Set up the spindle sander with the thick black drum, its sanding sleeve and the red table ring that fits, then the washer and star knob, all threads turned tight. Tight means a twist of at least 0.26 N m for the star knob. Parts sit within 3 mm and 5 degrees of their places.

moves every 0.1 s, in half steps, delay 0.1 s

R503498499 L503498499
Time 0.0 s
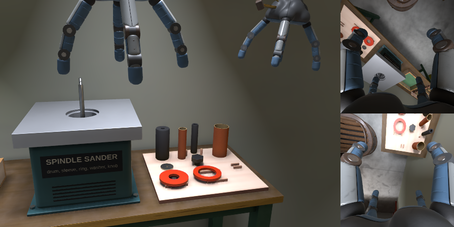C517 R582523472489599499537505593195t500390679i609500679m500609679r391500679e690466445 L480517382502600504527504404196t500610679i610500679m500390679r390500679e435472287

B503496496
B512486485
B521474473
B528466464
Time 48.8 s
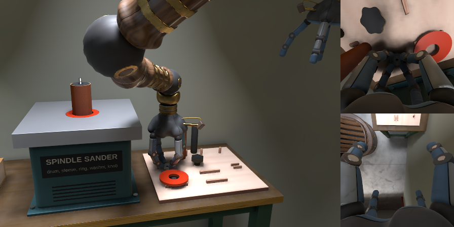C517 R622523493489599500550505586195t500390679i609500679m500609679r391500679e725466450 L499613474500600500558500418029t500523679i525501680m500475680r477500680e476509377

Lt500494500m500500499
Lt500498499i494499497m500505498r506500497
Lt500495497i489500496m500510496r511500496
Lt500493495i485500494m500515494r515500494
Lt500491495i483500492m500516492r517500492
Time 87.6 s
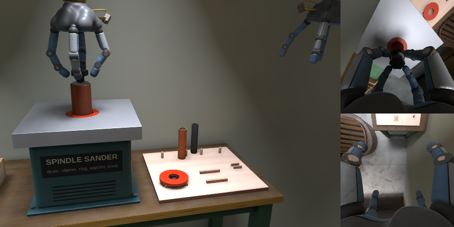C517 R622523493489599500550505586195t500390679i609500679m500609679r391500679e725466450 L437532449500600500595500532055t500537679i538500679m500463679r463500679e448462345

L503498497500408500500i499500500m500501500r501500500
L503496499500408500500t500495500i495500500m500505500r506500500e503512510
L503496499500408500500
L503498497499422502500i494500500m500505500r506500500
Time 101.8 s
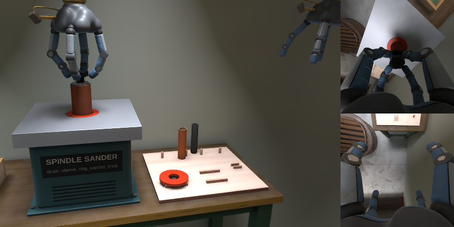C517 R622523493489599500550505586195t500390679i609500679m500609679r391500679e725466450 L437533449500600500401500488045t500532679i534500679m500467679r466500679e447453345

L503496497500488500500t500495500i495500500m500506500r505500500
Lt500500499i495500500m500501499r505500500
Lt500501499i494500500r505500500
Lt500494498i495500498m500508497r505500498
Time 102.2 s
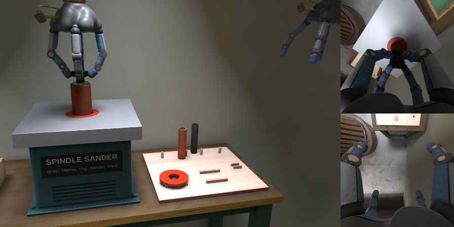C517 R622523493489599500550505586195t500390679i609500679m500609679r391500679e725466450 L437532449500600500403500476043t500532679i530500680m500469680r470500680e447453344

L503498499500512500500t500488496i488500494m500517494r512500494
L503498499500548500500t500483493i481500489m500523489r519500489
L503498499500580500500t500484492i480501489m500524488r520500489e501494509
L503498499500590500500r520499490
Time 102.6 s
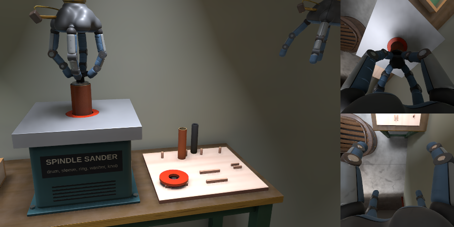C517 R622523493489599500550505586195t500390679i609500679m500609679r391500679e725466450 L437532449500600500400500501039t500529679i528499679m500471679r472501678e447453345

L503498497500592500500t500485493m500523489
L503498497502594501500e500498511
L503498497502594501500
L503496499502578501500
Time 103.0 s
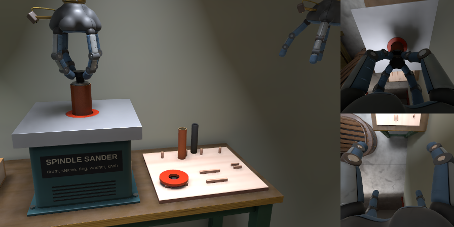C517 R622523493489599500550505586195t500390679i609500679m500609679r391500679e725466450 L437533449501600500425500566039t500529679i528499679m500471679r472501678e447452345

L503496499500542500500
hold
hold
L503498497502536501500i481503490r520498490e500496511
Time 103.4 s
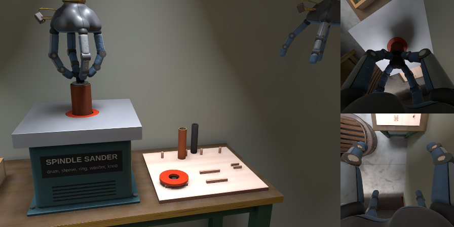C517 R622523493489599500550505586195t500390679i609500679m500609679r391500679e725466450 L437533449501600500446501584039t500529679i528499679m500471679r472501678e447452345

L503498497502566501500
L503498499500546500500
L503498499500516500500
hold
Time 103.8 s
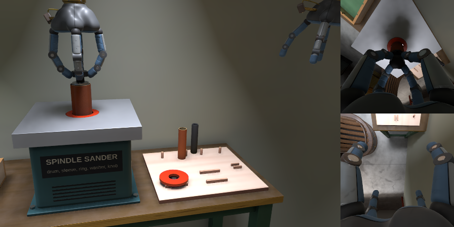C517 R622523493489599500550505586195t500390679i609500679m500609679r391500679e725466450 L437533449501600500475500597039t500529679i528500679m500471679r472500678e447451345

hold
L503498497500498500500t500488495i485502493m500517493r515498493
L503498497500496500500t500496499i495501498m500506498r505499498
Lt500501500i501500500m500499500r499500500
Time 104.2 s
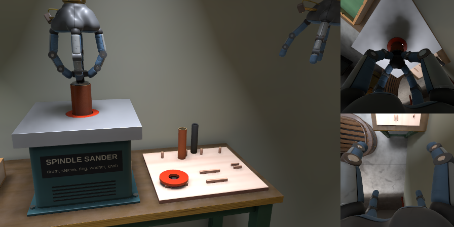C517 R622523493489599500550505586195t500390679i609500679m500609679r391500679e725466450 L437533449501600500475500597039t500529679i528500679m501471679r472500678e447451345

L503498499500492500500t500501500i501500500r499500500
L503498499500458500500t500502500i501500500m499498500r498500500e501500509
L503498499500426500500t500502499i502500499m499498499r498500499
L503498497500412500500t500505499i506500499m499494499r494500500e501504509
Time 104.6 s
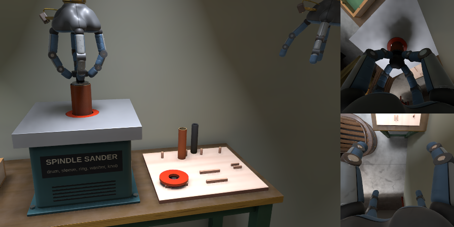C517 R622523493489599500550505586195t500390679i609500679m500609679r391500679e725466450 L437533449501600500454500589045t500532680i531500679m501468680r470500679e447451345

L503498497500408500500t500505499i507500500m499493499r494500500
L503496497499408502500t500504500m500495500e501504509
L503496497500410500500r497500500
L503496499500410500500t500496500i495500500m500505500r504500500e501504509
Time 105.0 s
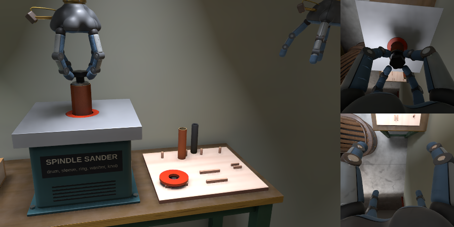C517 R622523493489599500550505586195t500390679i609500679m500609679r391500679e725466450 L437533449500600500407500538055t500537679i537500679m500462679r464500679e447452345

L501498498500408500500i495500500
L503498499500420500500t500495500i495500500m500505500e501502509
L503498497500456500500t500496500i495500500m500505500r505500500
Lt500496500i495500500m500505500r505500500
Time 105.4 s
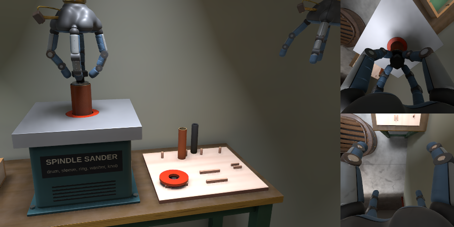C517 R622523493489599500550505586195t500390679i609500679m500609679r391500679e725466450 L437533449500600500403500477046t500532679i532500679m500467679r468500679e447453344

Lt500496500i495500500m500505500
Lt500501500i500500499m500506500r499500500
Lt500498499i496500498m500503498r504500498
L503498499500512500500t500493497i488500495m500510495r512500495
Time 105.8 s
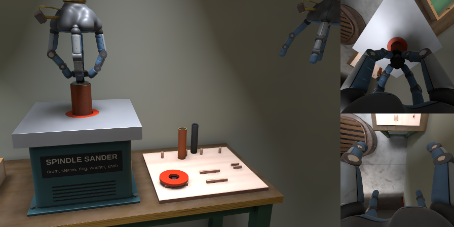C517 R622523493489599500550505586195t500390679i609500679m500609679r391500679e725466450 L437532449500600500403500476041t500531679i531500679m500471680r469500679e447452344

L501498498500548500500t500487494i480500491m500517491r520500491
L501496498500580500500t500485493i478500489m500520489r522500489e501496509
L503496499500592500500m501520489
L503496499502594501500i480503490m504520490r521499490
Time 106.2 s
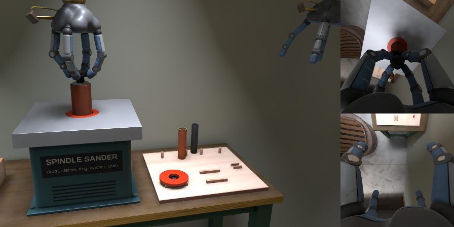C517 R622523493489599500550505586195t500390679i609500679m500609679r391500679e725466450 L437533449501600500402501517038t500529678i528498678m497472679r471501679e447452345

L504496500502594501500m506520490r521497490e501498509
L504496500499594502500i482506491m508520490
L504496500500582500500i484509492m514520490r521490490
L503494497500546500500i483515491m518520490r517486491e500496511
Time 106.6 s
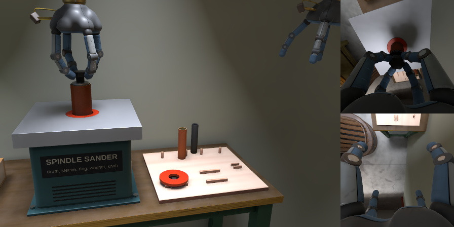C517 R622523493489599500550505586195t500390679i609500679m500609679r391500679e725466450 L437533449500600500435501576036t500528678i527491678m490473678r475508677e447452345

Li481521490m520519490r514483493
Li480522490m522518490r512481493
hold
Lt500492496i486510494m510512494r508493496
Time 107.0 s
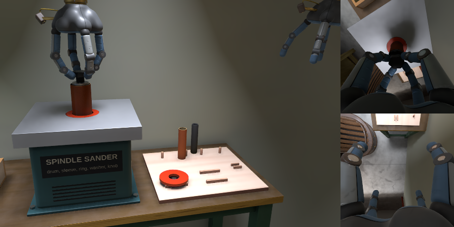C517 R622523493489599500550505586195t500390679i609500679m500609679r391500679e725466450 L437533449500600499444501583034t500528678i528489678m489474677r476508677e447451345

L500494496502500501500t500499499i498502499m502502499r502499499
L500496496502496501500t500501500i501500500m500499500r500501500
L500496496500492500500t500501500i502501500m501498500r499500500
L500496496500488500500t500502500i502501500m501498500r499500500
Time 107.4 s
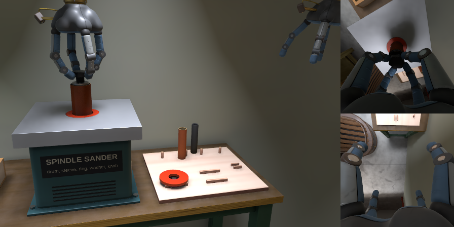C517 R622523493489599500550505586195t500390679i609500679m500609679r391500679e725466450 L437533449500600500441500581037t500529678i529488678m488472678r474509677e447451345

L500496496500488500500t500502500i503501500m501498500r498500499
L501496496500492500500t500508500i507503500m504491500r491497500
Lt500512500i512507501m505484500r484495500
L503494497t500510500i510508501m509487501r485493501
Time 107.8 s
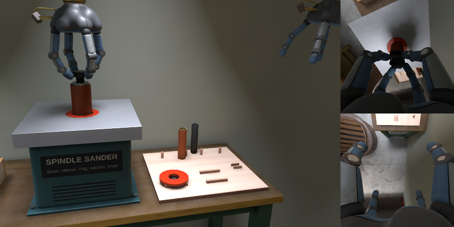C517 R622523493489599500550505587195t500390679i609500679m500609679r391500679e725466450 L437533449500600500436500577054t500537678i536492678m491464678r466506677e447452345

L503484497503500503500i507507501m508493501r491495501
L503466497507500509500r497497501
L506442496514500514500i501502500e497468473
L516430485519500518500
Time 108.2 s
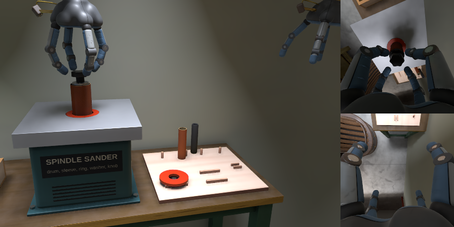C517 R622523493489599500550505586195t500390679i609500679m500609679r391500679e725466450 L437528449496600504436494576066t500543678i542499679m499457679r457501678e447450342

L534430468519500522500m501500500
L548438454521500523500i500501500
L553450452520500521500
L547464456516500515500
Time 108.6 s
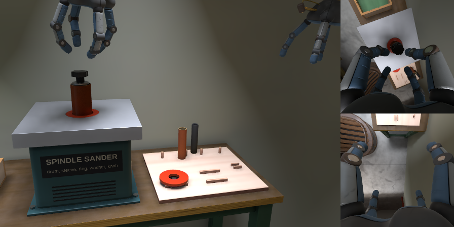C517 R622523493489599500550505586195t500390679i609500679m500609679r391500679e725467450 L444513442478596519439471574066t500543678i542500679m500457679r457501679e447442327

L533476470511500511500
L520488482506500507500
L509496493
hold
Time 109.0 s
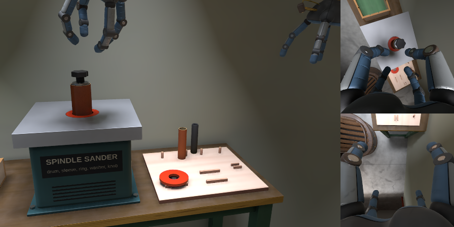C517 R622523493489599500550505586195t500390679i609500679m500609679r391500679e725467451 L450509437471592527441461571066t500543678i542500679m500457679r457501679e449440316

hold
hold
hold
hold
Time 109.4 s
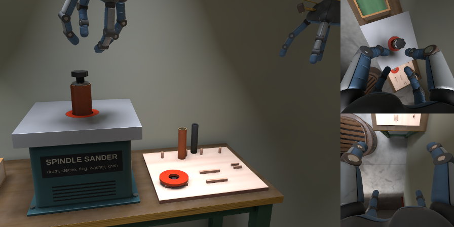C517 R622523493489599500550505586195t500390679i609500679m500609679r391500679e725467451 L449509437471592526441461571066t500543678i542500679m500457679r457501679e449440316

hold
hold
hold
hold
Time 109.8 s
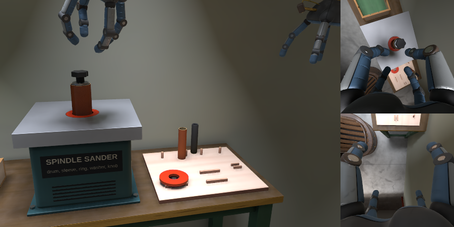C517 R622523493489599500550505586195t500390679i609500679m500609679r391500679e725467451 L449509437471592526441462571066t500543678i542500679m500457679r457501679e449440316

hold
hold
hold
